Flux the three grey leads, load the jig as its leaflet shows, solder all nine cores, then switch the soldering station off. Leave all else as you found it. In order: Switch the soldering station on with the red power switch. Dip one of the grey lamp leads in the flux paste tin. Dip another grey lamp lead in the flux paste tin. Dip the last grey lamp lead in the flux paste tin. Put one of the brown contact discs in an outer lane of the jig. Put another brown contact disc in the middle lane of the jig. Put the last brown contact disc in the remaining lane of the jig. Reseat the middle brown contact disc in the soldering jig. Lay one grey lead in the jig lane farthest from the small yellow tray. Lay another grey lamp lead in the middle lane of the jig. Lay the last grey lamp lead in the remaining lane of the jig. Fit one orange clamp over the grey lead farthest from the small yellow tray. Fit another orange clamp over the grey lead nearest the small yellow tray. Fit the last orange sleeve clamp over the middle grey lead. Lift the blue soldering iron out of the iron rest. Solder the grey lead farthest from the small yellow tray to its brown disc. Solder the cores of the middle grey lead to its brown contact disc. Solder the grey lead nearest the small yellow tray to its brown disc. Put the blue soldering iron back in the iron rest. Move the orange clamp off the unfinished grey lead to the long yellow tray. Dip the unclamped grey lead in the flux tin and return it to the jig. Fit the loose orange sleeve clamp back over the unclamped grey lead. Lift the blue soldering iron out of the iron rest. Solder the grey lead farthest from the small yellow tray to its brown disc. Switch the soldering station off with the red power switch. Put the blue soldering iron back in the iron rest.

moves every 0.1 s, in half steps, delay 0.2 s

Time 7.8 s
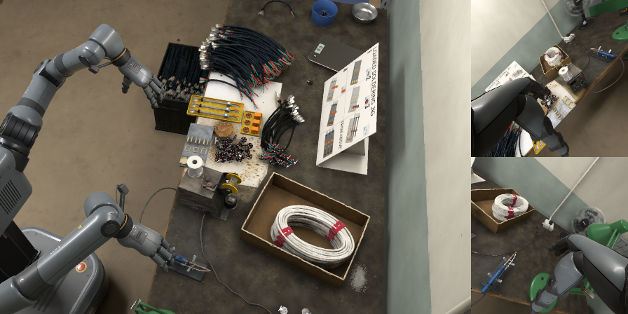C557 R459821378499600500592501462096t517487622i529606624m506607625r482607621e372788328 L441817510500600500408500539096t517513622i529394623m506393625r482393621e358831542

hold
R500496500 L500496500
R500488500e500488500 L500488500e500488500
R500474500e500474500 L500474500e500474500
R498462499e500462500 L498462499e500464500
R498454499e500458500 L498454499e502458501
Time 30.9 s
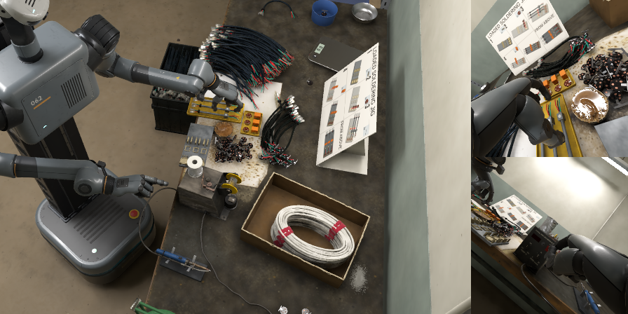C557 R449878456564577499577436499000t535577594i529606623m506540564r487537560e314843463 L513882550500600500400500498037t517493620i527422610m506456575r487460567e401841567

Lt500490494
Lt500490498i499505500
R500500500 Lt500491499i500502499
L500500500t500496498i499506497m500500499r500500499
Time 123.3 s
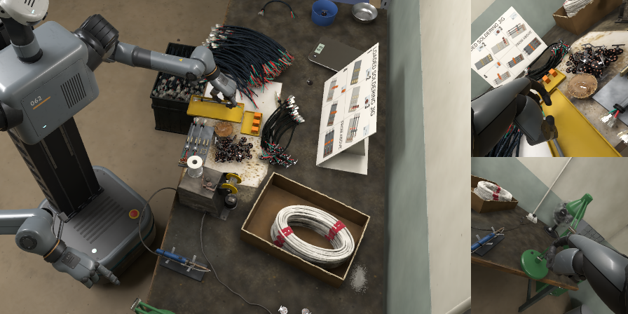C557 R420843368523597487585474454000t535577594i530610620m506540564r487537560e300810400 L512881558498600500404499528009t517472607i526435609m506456575r487460566e401835577

L512510529502480499500
L505506516502488499500
L503502505
L500500500500500500500
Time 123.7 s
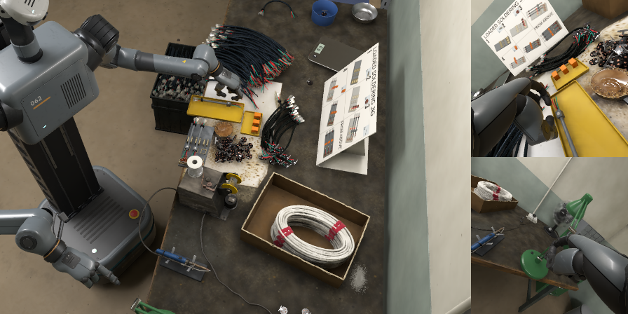C557 R420843368523597487585474454000t535577594i530610620m506540564r487537560e300810400 L515882566500600500400500509009t517472607i526435609m506456575r487460566e402837574

L501500498
hold
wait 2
L499506498500494500500
L500516494500488500500
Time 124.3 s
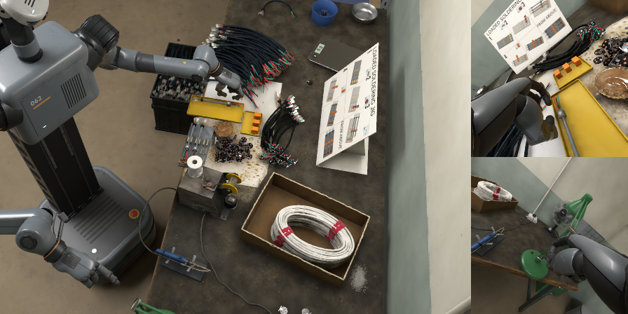C557 R420843368523597487585474454000t535577594i530610620m506540564r487537560e300810400 L516882566500600500400500508009t517472607i526435609m506456575r487460566e402837574

L501524490500486500500
L501526490500488500500
L502524494500492500500
L501520498
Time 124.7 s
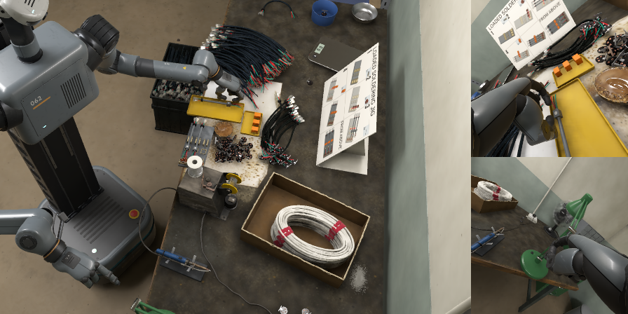C557 R420843368523597487585474454000t535577594i530610620m506540564r487537560e300810400 L516887565500600500400500499009t517472607i526435609m506456575r487460566e402840569

L500510500
hold
hold
Lt500496500i499505500
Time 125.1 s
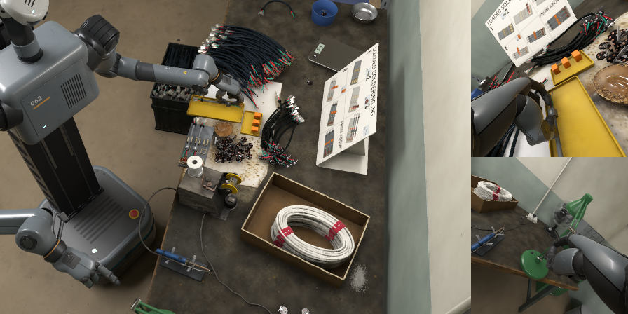C557 R420843368523597487585474454000t535577594i530610620m506540564r487537560e300810400 L516889565500600500400500498009t517472607i526435609m506456575r487460566e402841568

hold
Li499505500
Lt500498500i499505500
Li499505500
